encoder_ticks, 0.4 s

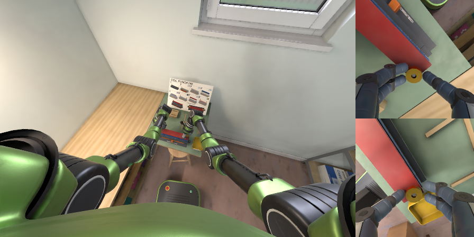R joints -18 27 49 31 -100 53, 532 -18 106, 1 0 -100, 81 -59 1, 32, tips 0 -25 145, 12 24 147, -12 24 146. L joints -7 26 51 -31 -102 -52, 569 218 106, 1 -1 -100, -52 86 -1, 25, tips 0 22 143, 12 -19 145, -12 -21 146. Torso joints 824. Base. Head 7 57. Camera 105 9 1016, 54 7 -84, 12 -99 0
1845,2356,2609,2405,912,2649,32,0,-25,145,12,24,147,-12,24,146,1971,2344,2627,1697,893,1461,25,0,22,143,12,-19,145,-12,-21,146,824,0,0,2048,2129,2697

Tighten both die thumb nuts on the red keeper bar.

1765,2463,2425,2022,802,2015,33,0,-26,145,12,24,147,-12,25,146,2051,2426,2495,2083,777,2097,30,0,25,145,12,-23,146,-12,-23,146,824,0,0,2048,2129,2697
